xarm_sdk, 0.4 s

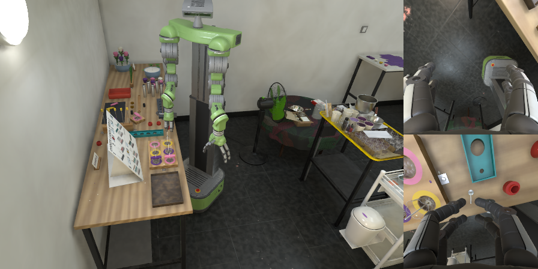R 293 -33 67, 0 0 -100, -84 -54 0, 15, tips 18 -16 146, 18 15 147, -18 16 146, -18 -16 146. L 397 429 143, 0 0 -100, 0 -100 0, 126, tips 18 74 147, 18 -74 147, -18 -74 147, -18 74 147. Base. Camera 1407 1015 1122, -67 -46 -58, -59 81 4
right.set_servo_cartesian([292.9, -32.9, 67.0, -179.9, 0.1, -57.3])
right.set_gripper_position(103)
right.move_thumb(18.4, -15.8, 146.3)
right.move_index(18.4, 15.5, 146.5)
right.move_middle(-18.4, 15.6, 146.5)
right.move_ring(-18.4, -15.7, 146.2)
left.set_servo_cartesian([396.7, 428.9, 143.0, -179.8, -0.1, 0.0])
left.set_gripper_position(850)
left.move_thumb(18.4, 74.0, 146.6)
left.move_index(18.4, -74.1, 146.5)
left.move_middle(-18.4, -74.1, 146.5)
left.move_ring(-18.4, 74.1, 146.5)
base.move(0.0, 0.0, 0.0)

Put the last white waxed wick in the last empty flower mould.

right.set_gripper_position(30)
right.move_thumb(18.4, -10.0, 146.3)
right.move_index(18.4, 8.7, 146.6)
right.move_middle(-18.4, 9.1, 146.5)
right.move_ring(-18.4, -10.5, 146.2)
left.set_servo_cartesian([396.6, 429.1, 142.9, -179.8, -0.1, 0.0])
base.move(0.1, 0.2, 0.0)
